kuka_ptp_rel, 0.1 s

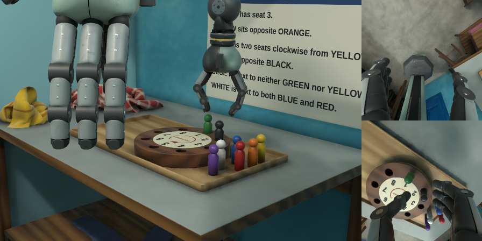R joints 100 26 107 89 68 9 -15, 316 -682 113, 1 -1 -100, -98 19 -1, 46, tips 0 -33 145, 23 30 146, 0 31 147, -23 30 146. L joints 120 5 -112 97 -67 27 -88, 484 -30 253, 0 0 -100, 0 -100 0, 126, tips 0 76 145, 23 -74 147, 0 -74 147, -23 -74 147. Torso joints 741. Camera 404 419 359, 1 -97 -25, -100 -1 1

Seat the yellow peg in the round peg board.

R: PTP_REL {A1 -0.11, A2 -1.82, A3 -0.60, A4 5.43, A5 0.31, A6 -1.94, A7 -2.42}
R: GRIP(46.2)
L: PTP_REL {A1 0.03, A2 -0.04, A3 0.00, A4 -0.08, A5 -0.03, A6 0.08, A7 -0.05}
